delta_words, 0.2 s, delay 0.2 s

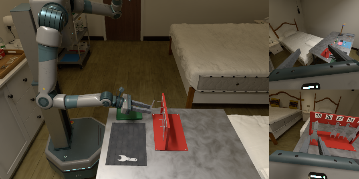R 81 763 894, 94 33 5, 4 4 -100, 33. L 21 223 1339, 63 35 -70, -73 -4 -68, 128. Camera 833, 0 57 82, 100 0 0

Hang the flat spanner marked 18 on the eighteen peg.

R right 1 up 1 near 3 tipnear 2 cw 3 tipright 3 close 32 L right 0 tipaway 0
